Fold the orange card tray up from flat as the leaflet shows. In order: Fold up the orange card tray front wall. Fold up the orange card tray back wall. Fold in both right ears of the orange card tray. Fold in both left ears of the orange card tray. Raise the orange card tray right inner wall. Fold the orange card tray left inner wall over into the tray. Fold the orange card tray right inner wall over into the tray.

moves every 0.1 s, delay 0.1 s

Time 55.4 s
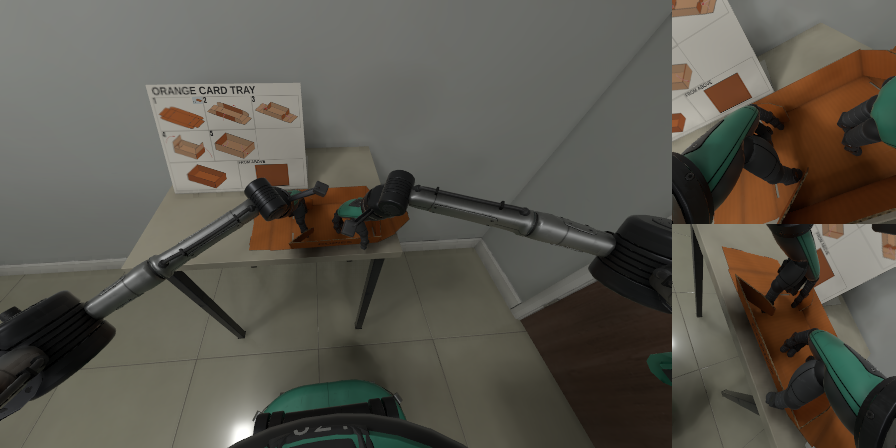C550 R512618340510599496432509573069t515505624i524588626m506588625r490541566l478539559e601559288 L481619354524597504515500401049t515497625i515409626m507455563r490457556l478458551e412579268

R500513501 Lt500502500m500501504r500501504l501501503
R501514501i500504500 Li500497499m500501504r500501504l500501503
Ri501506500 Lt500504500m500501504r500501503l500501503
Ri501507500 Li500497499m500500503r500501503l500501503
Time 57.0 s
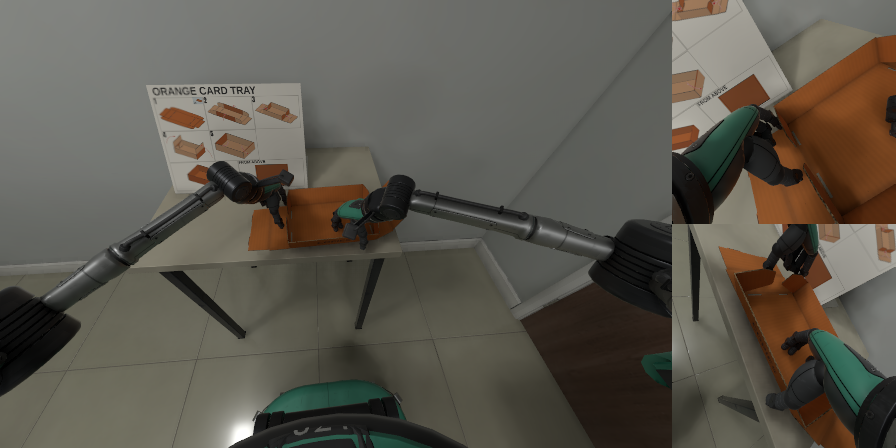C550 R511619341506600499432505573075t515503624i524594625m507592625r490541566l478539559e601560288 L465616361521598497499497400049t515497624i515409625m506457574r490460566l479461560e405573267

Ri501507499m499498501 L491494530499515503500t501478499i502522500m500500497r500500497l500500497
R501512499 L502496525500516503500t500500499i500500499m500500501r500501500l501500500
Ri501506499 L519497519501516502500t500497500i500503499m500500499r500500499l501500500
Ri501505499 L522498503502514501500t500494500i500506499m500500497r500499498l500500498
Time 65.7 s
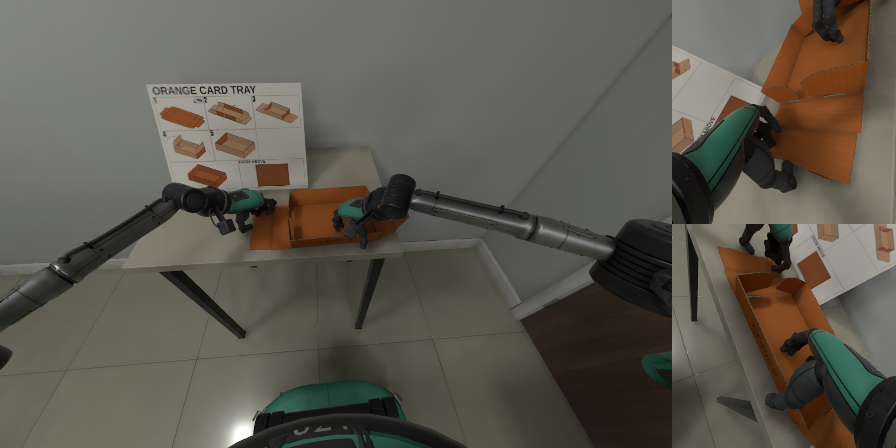C550 R512619342507600500432505573073t515502624i523589626m506592625r490540566l479539560e602560287 L450622356504599515433514427030t513485608i516424608m506457575r490460566l479461559e394570257

Ri503505499 L512486502t506496498
Ri503505499 L514488503t507496498
Ri503505500 L516489503
L514494503t507497499
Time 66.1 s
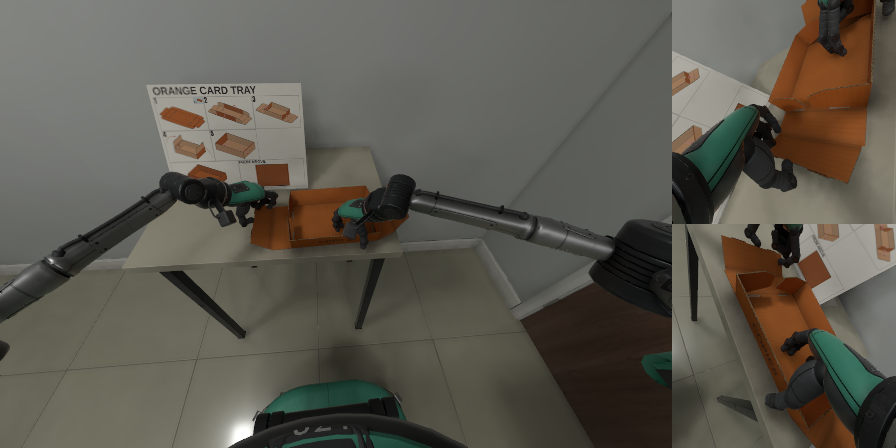C550 R512619342507600500432505573073t515502624i524590625m506591625r490540566l479539560e601560288 L452615356504599515433514427028t514484607i516424608m506457575r490460566l479461559e394568259

Ri503505500 L509500502
L495503501500500500500
L479505499t500499500
L474514498t499500500
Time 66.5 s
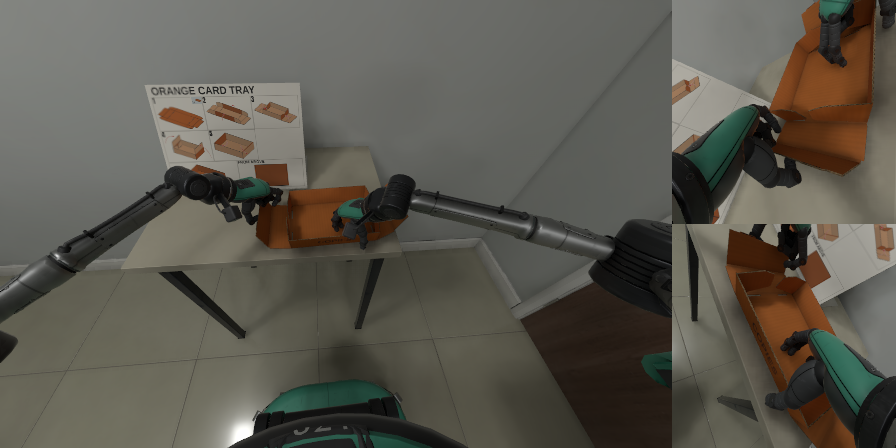C550 R512619341506600499432505573074t515502624i524591625m507591625r490540566l479539560e601560287 L454614356504599515433514427026t521481606i516424608m506457575r490460566l479461559e394568259

L480524499
L489523500t497501500
Rm500500501 L496512501t497502501
hold
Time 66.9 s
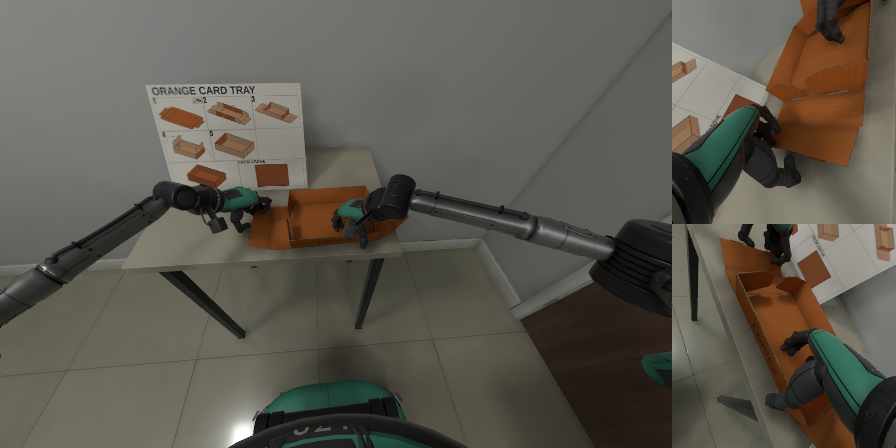C550 R512619342506600499432505573074t515502624i524591625m506591625r490540566l479539560e601560287 L446621355504599515433514427026t519481606i516424608m506457575r490460566l479461559e393569256

Ri502505500 Lt498501500
Lt499500500
L505500502501500499500
R500510498i501505500 L514499502502500498500
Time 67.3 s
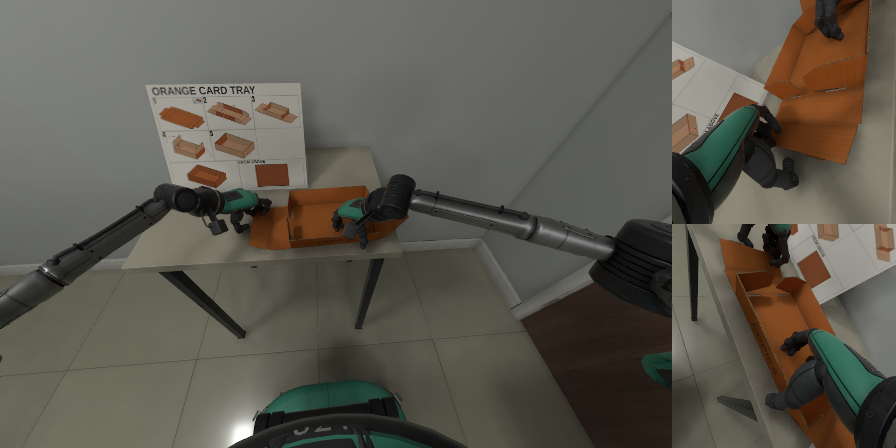C550 R512619342507600500432505573074t515502624i524591625m506591625r490540566l479539560e601560287 L446622355504599515433514427027t516483607i516424608m506457575r490460566l479461559e393570256

L516495502502500498500
L511489502
L509483503500500498500
L511479503500500496500
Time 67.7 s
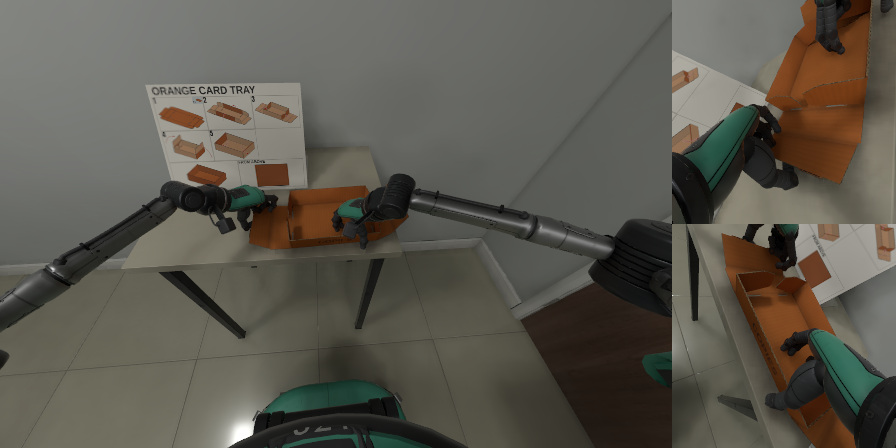C550 R512619341507600499432505573074t515502624i524591626m506591626r490540566l479539560e601560287 L452618356506598518433517427027t516483607i516424608m506457575r490460566l479461559e394570256

L515476503500500494500
L519475504501500493500
L524478504501500494500e504497508
L527481505
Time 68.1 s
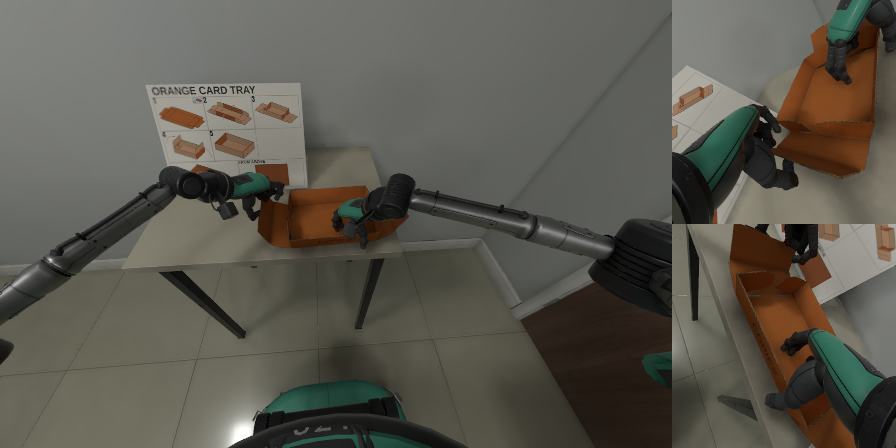C550 R512619342507600499432505573074t515502624i524591626m506591626r490540566l479539560e601560288 L459607357515597519435524428027t516483607i516424608m506457575r490460566l479461559e394569258

L530486505500503501500
L532491504500508504500t501500499
L533496503499511506500
L533500503499513507500
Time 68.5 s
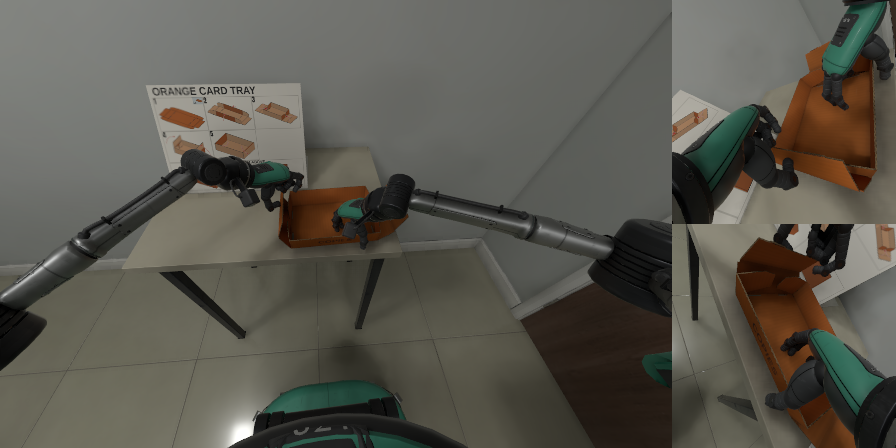C550 R512619342507600499432505573074t515502624i524591626m506591626r490540566l479539560e601560288 L473602358514597518429523433027t516483606i516424608m506457575r490460566l479461559e399569265

Rm500500499 L521496501501513503500
L504488499503512497500
Ri501506499 L491481497505512493500
L486477496505513492500
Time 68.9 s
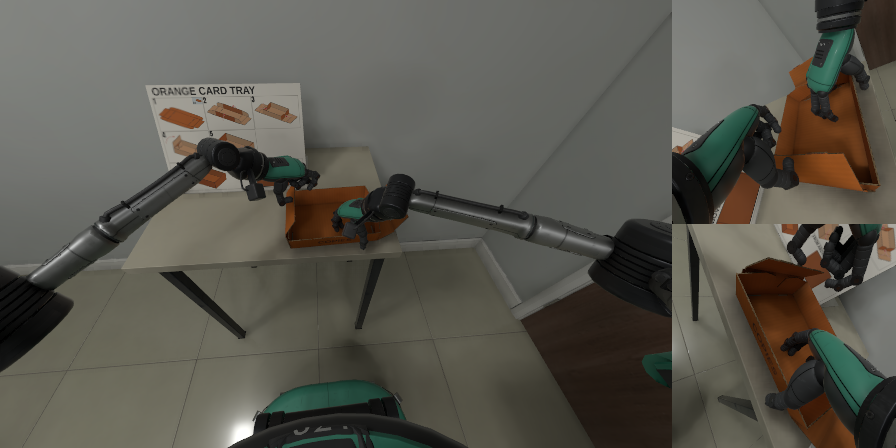C550 R512619341507600499432505573074t515502624i524591626m506591625r490540566l479539560e601560287 L479598358516597518418523448027t517482606i516424608m506457575r490460566l479461559e404568271

Rm500500501 L489481498503510493500
R501510498
hold
L500501502
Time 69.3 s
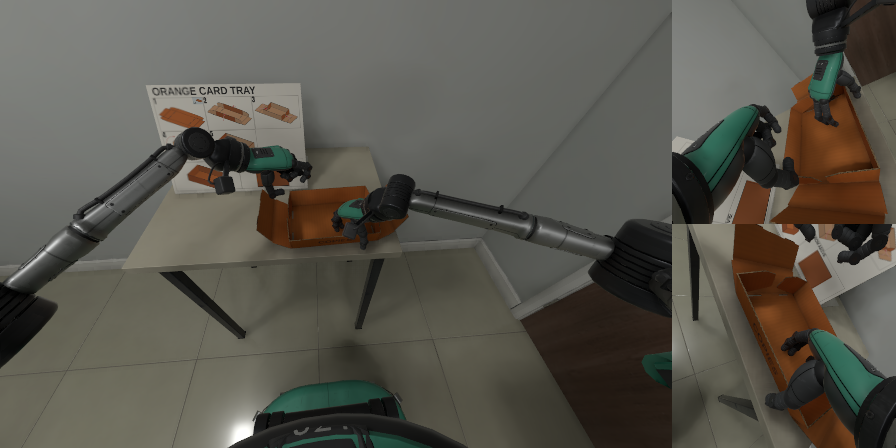C550 R512619341507600499432505573074t515502624i523592625m506591625r490540566l479539560e601560287 L476591357525595520414531459027t517482606i516424608m506457575r490460566l479461559e401567269

Ri502505500 Lt499500500
Lt500501502i500499503
Lt501506509i500492511m499499513
Lt501515516i503481517m498488534
Ri502504500 Lt499524515i504475513m499458547
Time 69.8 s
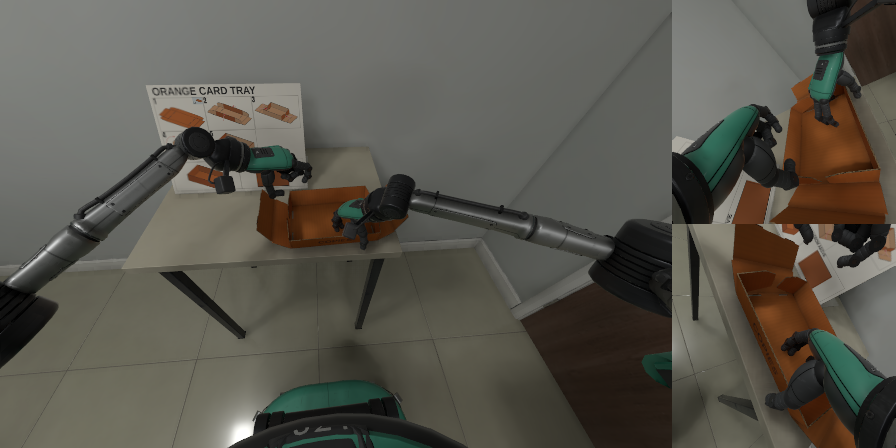C550 R512619341507600499432505573074t515502624i523592625m506592625r490540566l479539560e601560288 L476591357525595520414531459033t517486612i516418616m506457583r490460566l479461559e401567269

Lt498523507i507481505m501445535
Lt499515501m502451516
Lt499507499i503498499m501473502
hold
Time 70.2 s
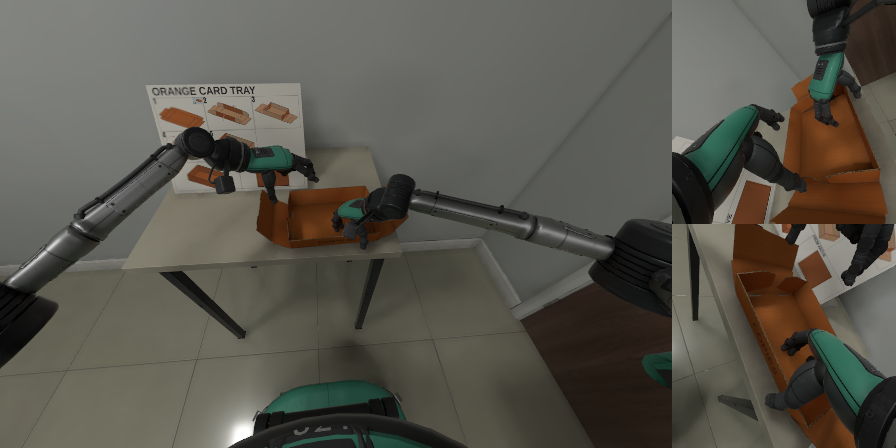C550 R512619341507600499432505573074t515502624i523592625m506591625r490540566l479539560e601560287 L476591357525595520414531459096t516511623i523395625m506400626r490460566l479461559e401567269

Lt499500500i501501500m500499499
R501509500493499497500 L494502500500502499500t500494501i501508501m500507500
R501507502488497496500 L485504497500504498500t500488501i500514501m500512500
R501506504484495496500 L479506496499505497500t500485501i500514501m500512500
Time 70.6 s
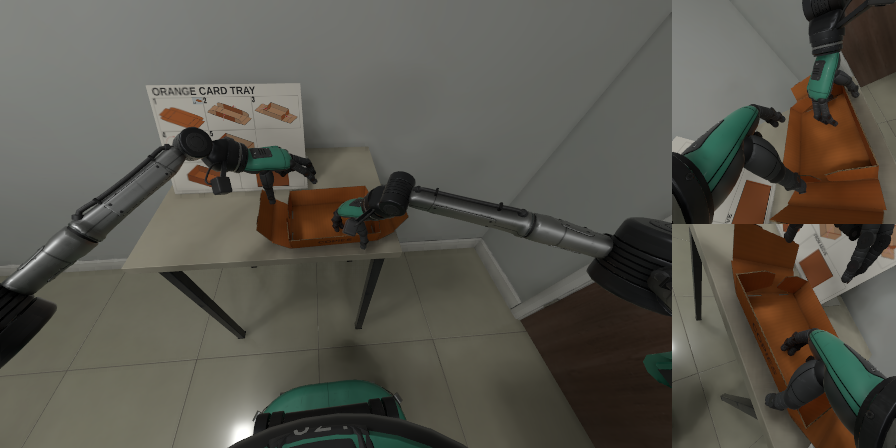C550 R512619342507600495431509572074t515502624i524592626m506591625r490540566l479539560e601559288 L475592356526594520414532461094t515509624i524400625m506399625r490460566l479461559e401568268

R501506505483495497500i502504500e485495514 L477507495499505496500t500487500i500512500m500512500
R501505504483495497500 L477506496500505496500t500487500i500512500m500512500
R502505504483495496500 L479506495500505496500t500487500i500511500m500512500
R502505502487496497500i502504499m500503501 L479505495499505496500t500487500i500510500m500512500
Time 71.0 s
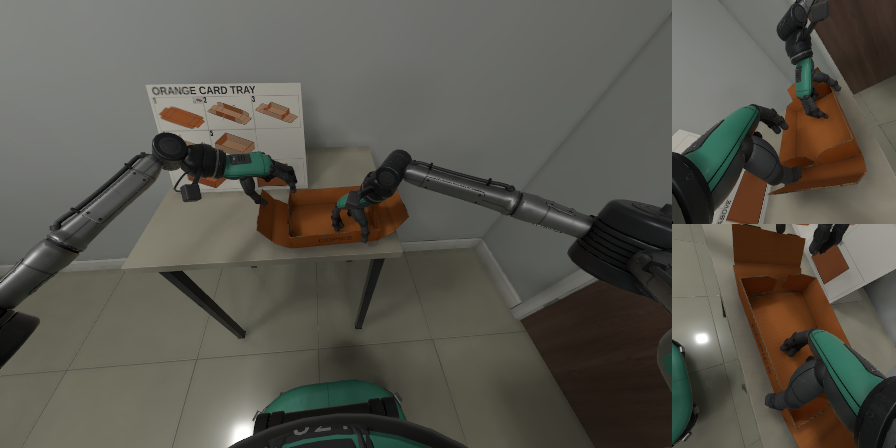C550 R512617343511596475427524563073t515502624i524592626m506589624r490540566l479539560e596557293 L465594353533593518413537467060t515491624i524417625m506415625r490460566l479461559e398569264

Rm500504502 L478506495499505497500t500496500i500505500m500505500e495499494
Rt499501500i500503499 L478505495500505497500t500497500i500504500m500505500e495498495
R502507497497500498500i499501500m500506503 L479505495500505496500t500502500i500501500m500501500
Rt498501500i498498500m500506502 L479506495499506496500t500493499i500504499m500504499r500500499l500500499
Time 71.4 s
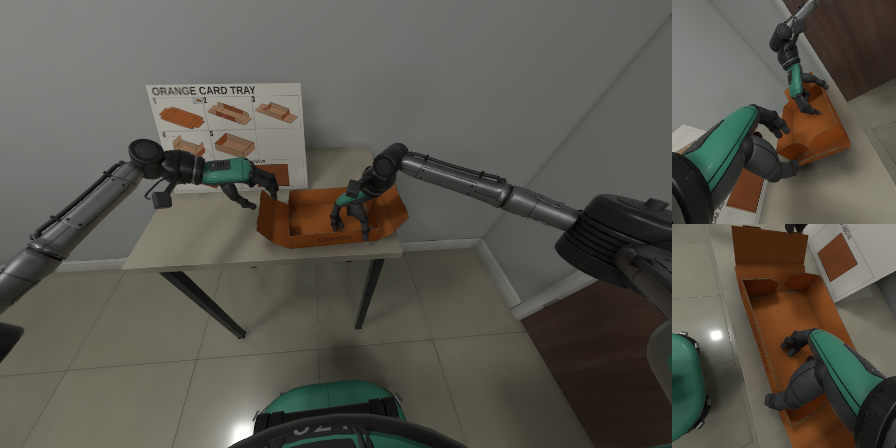C550 R512617344512594470425529560075t516502624i525595625m506588624r490540566l479539560e592557295 L456596351539591515413542474044t515484624i524425625m506424625r490460566l479461559e396569260

R502508498i499496500m500507502 L479506495499506497500t500498500i500501500m500501500l501500500
Ri499497500 L479506495500505497500t500495500i500503500m500503500
Rm500508502 L479505495500505496500t500501500i500498500m500499500l500500501
Rt499501500m500509502 L479507495499505496500
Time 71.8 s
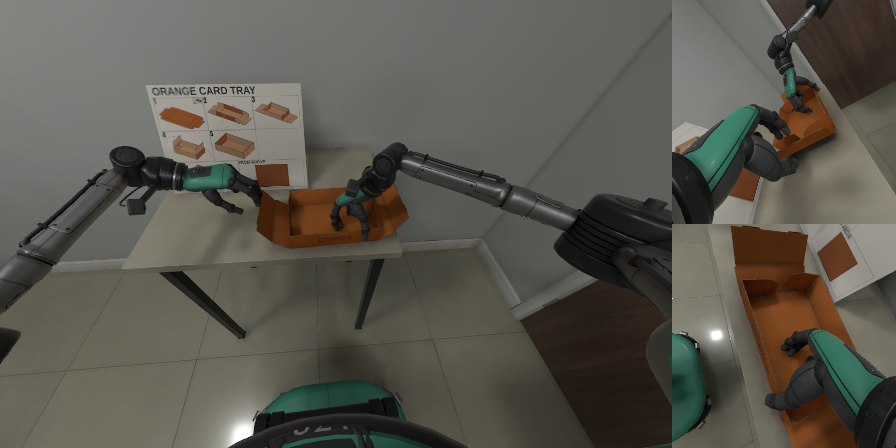C550 R512617344512594469425529560073t515502624i524592625m506588625r490540566l479539560e592557295 L447598348545589512414546481038t515480624i524427625m506427625r490460566l479461559e395570259

L481510496500505496500i500498500
Rm500510502 L487515498500504495500
L496520499500502494500
Rt499501500m501511502 L501523500500501494500
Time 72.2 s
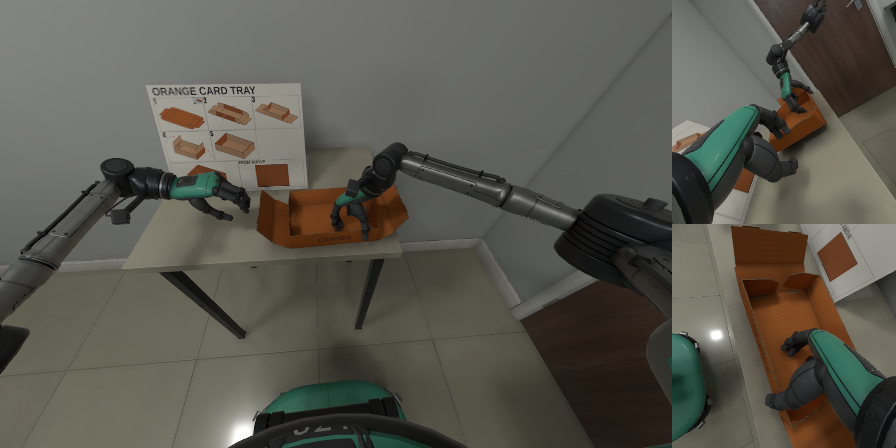C550 R512617344512594469426529560073t515502624i524592625m506588625r490540566l479539560e592557295 L441603346552585509416553486041t515481624i524425625m506425625r490460566l478461560e397571260

Rm501512502 L503523501501500495500
L503517502501500496500
Rm500513502
hold
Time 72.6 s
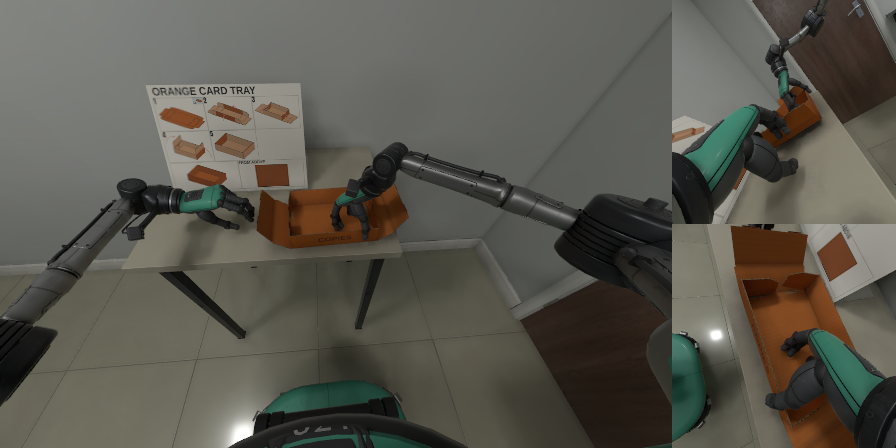C550 R512617344512594469426529560072t515503624i524592625m507589625r490540566l479539560e592557295 L442611346558581510420559488041t515481624i524425625m506425625r490460566l478461560e401575261

Rm500514502
L500501501
R502510497498500499500m500515501 L507496502499500502500
R502512496500500499500 L517489503499500503500e495496499
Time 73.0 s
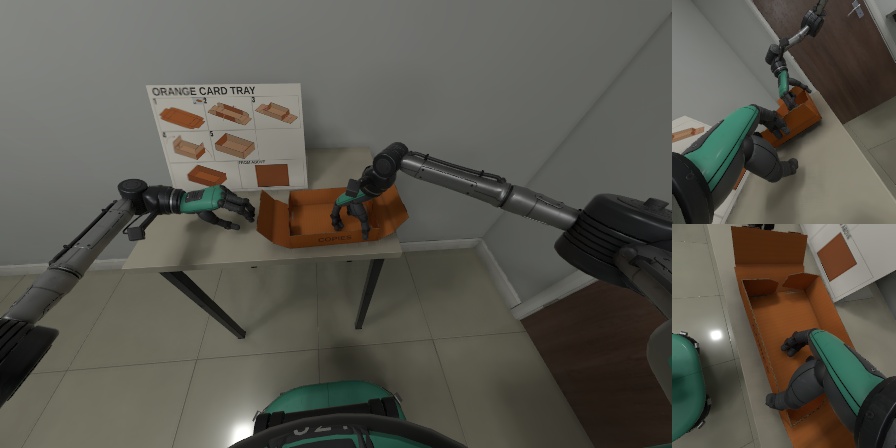C550 R512616344512594470426529560072t515503624i524592625m506589625r490540566l479539560e592557295 L442611346558581510420559487041t515481624i524425625m506425625r490460566l478461560e401575261

R502513496501499499500m500516501 L524483504499500504500
L526482504499500505500
Rm500517501 L530484505499500504500
L536488506499500503500
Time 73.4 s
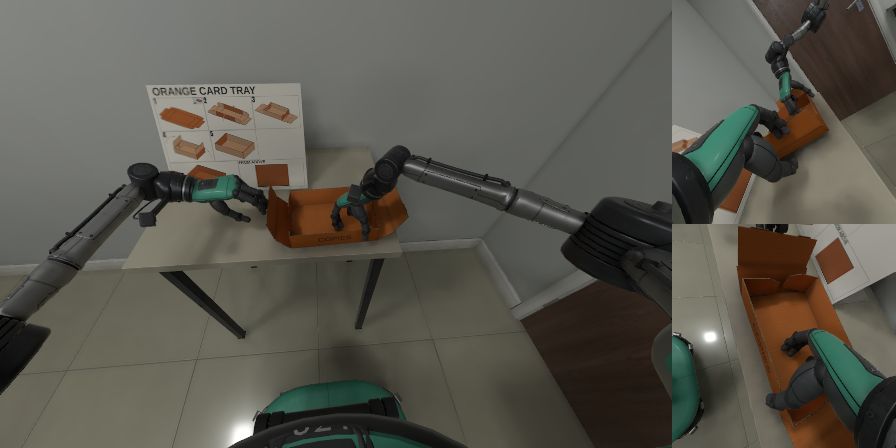C550 R512617344511596474425525561072t514503624i524592625m506589625r490540566l479539560e594557294 L452603347552585509416553487041t515481624i524425625m506425625r490460566l478461560e400573262

Rt500501500m500518501 L540493507500500504500
Rt501500500 L540499507499499506500
Rm500519500 L533504506499499509500
L523506505498500511500
